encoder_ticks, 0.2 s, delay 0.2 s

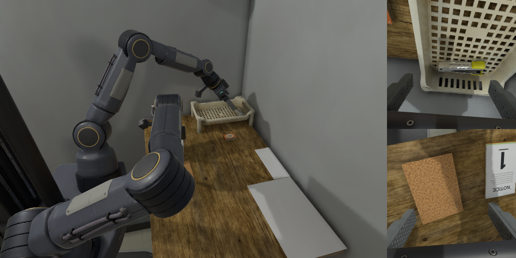R joints -9 61 65 94 121 -70 -92, 346 163 1032, -2 28 -96, -4 96 28, 101. L joints 6 31 -32 78 21 31 -35, 600 494 1039, 57 13 -81, -21 98 1, 106. Torso joints 545. Base. Camera 406 -495 1572, 2 82 -57, 100 -4 -3
1941,2743,2791,3121,3421,1248,1004,101,2111,2403,1682,2940,2282,2403,1646,106,545,0,0,2048

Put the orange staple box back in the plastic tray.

1940,2744,2790,3121,3420,1249,1004,101,1962,2501,1565,2815,2184,2724,1835,48,546,0,0,2048
